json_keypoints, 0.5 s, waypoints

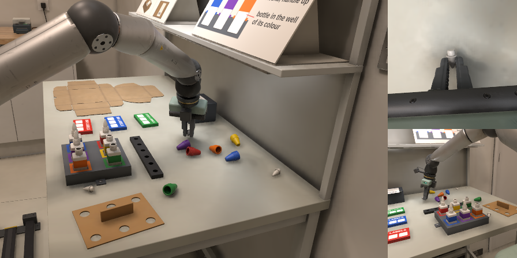R 683 234 26, 15 24 -96, 83 -56 -1, 11. Base. Camera 292 -695 465, 37 84 -39, 92 -38 5
{"arm": {"points": [665.6, 205.9, 140.9, 670.4, 243.1, 25.8, 695.8, 225.8, 25.4]}, "base": [0.0, 0.0, 0.000]}

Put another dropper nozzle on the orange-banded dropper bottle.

{"arm": {"points": [592.2, 142.7, 209.1, 599.0, 212.3, 110.8, 610.3, 192.0, 100.5]}, "base": [0.0, -0.4, 0.000]}
